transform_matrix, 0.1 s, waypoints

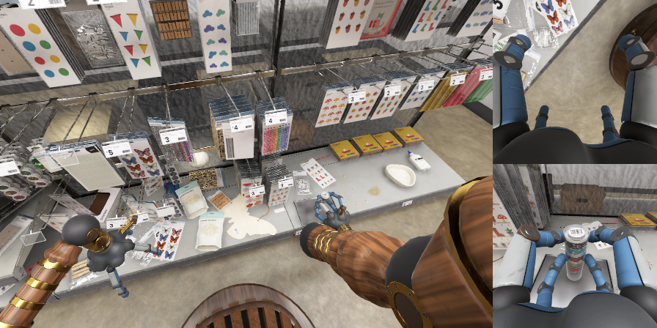R 564 -570 299, 98 0 -19, -13 -73 -67, 55, tips 0 -37 177, 40 3 177, 3 38 177, -36 -2 177. L 438 343 483, 0 0 -100, 0 -100 0, 195, tips 0 110 179, 110 0 179, 0 -110 179, -110 0 179. Camera 107 -19 1325, 61 -16 -78, -26 -97 0
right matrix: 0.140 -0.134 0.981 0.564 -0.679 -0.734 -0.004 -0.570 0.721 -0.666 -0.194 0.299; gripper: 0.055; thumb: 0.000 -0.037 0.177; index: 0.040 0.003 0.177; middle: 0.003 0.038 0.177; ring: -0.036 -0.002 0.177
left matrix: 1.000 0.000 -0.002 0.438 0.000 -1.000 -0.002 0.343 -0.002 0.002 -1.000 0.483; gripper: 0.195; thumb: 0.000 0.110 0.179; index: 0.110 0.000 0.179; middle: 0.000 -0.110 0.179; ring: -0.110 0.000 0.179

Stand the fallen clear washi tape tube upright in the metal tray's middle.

right matrix: 0.141 -0.129 0.982 0.564 -0.675 -0.737 0.001 -0.570 0.724 -0.663 -0.191 0.282; gripper: 0.040; thumb: 0.001 -0.020 0.169; index: 0.014 -0.015 0.164; middle: -0.014 0.014 0.165; ring: -0.016 0.015 0.166
left matrix: 1.000 0.000 -0.001 0.438 0.000 -1.000 -0.001 0.343 -0.001 0.001 -1.000 0.482
